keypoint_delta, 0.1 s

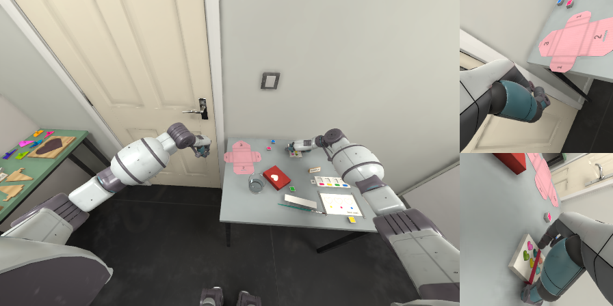R 419 721 663, 6 85 51, -99 -1 13, 57, tips 21 5 153, 21 112 155, 9 54 93. L -158 647 561, -20 98 8, -59 -5 -80, 0, tips 48 -78 127, 30 -53 80, 8 -50 80. Base. Camera 1540, 0 75 66, 100 0 0

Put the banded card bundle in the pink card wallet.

R499500500489500501511500499t500505500i500489500m500501501 L500500500t499498499i500500500m500500500 B500500500
